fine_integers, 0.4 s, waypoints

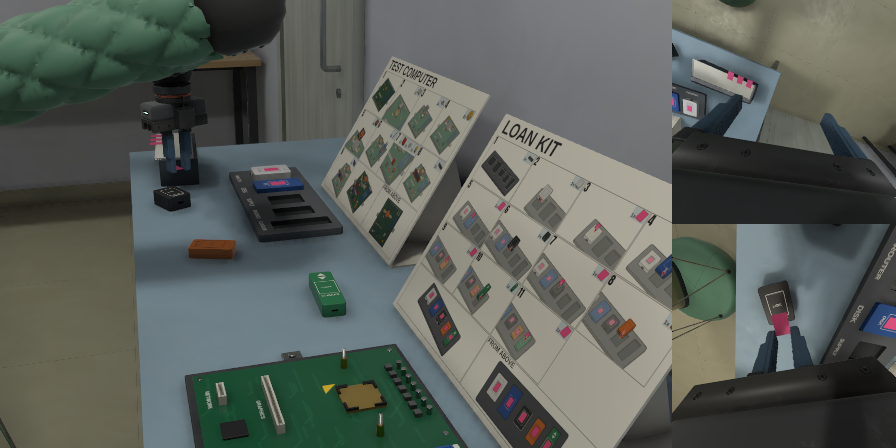R 579 53 88, 0 0 -100, 95 30 0, 19. L 532 519 358, 0 0 -100, 0 100 0, 110. Camera 323 -1234 466, 38 85 -36, 91 -41 0
57855,5265,8831,-18576,-25298,-37,1932,53191,51918,35765,7,-31396,31,11000

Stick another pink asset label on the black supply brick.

57687,5339,8387,-18546,-25330,-8,1450,53217,51892,35761,5,-31405,5,11000
